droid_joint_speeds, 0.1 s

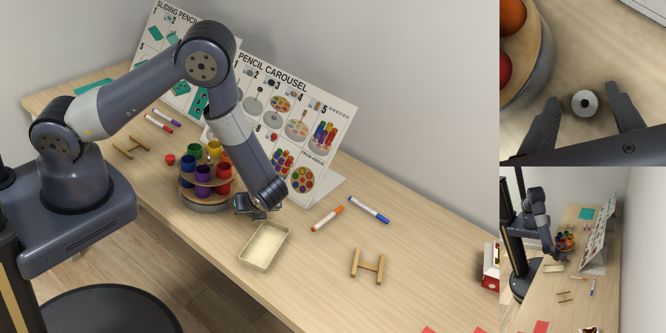R joints 53 59 91 45 53 -144, 398 -242 18, 33 49 -81, 82 -57 0, 50. Torso joints 538. Base. Camera -305 -831 907, 59 50 -63, 69 -72 7

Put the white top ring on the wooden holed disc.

[0.00, 0.01, 0.00, 0.03, -0.01, 0.01, 0.80, 0.000, 0.000, 0.000, 0.00]
